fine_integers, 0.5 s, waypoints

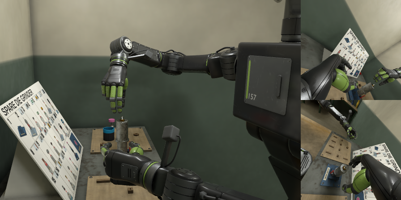R 436 -298 196, -1 0 -100, 45 89 0, 64, tips 15 7 125, 24 86 125, 6 86 125, -10 40 66, -21 39 60. L 499 -25 162, -18 -98 0, -98 18 0, 25, tips 15 -19 124, 15 -74 125, 7 -43 74, -10 -40 66, -21 -39 59. Base. Camera 651 617 415, -33 -92 -20, -94 33 2
43581,-29760,19587,-7182,-30427,6,6367,1510,738,12468,2416,8597,12525,623,8613,12547,-982,4045,6625,-2102,3867,5983,49887,-2468,16216,10704,-12875,10720,2458,1502,-1921,12427,1478,-7441,12541,663,-4318,7391,-986,-3991,6590,-2118,-3942,5912,0,0,0

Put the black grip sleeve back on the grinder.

43793,-47886,15723,-14024,-27993,151,6422,1545,705,12490,2413,8634,12524,619,8652,12549,-988,4051,6551,-2074,3860,5989,49838,-2584,16231,10709,-12881,10716,2444,1495,-1850,12430,1488,-7497,12560,661,-4320,7403,-991,-3982,6587,-2091,-3945,5914,-4,-2,0
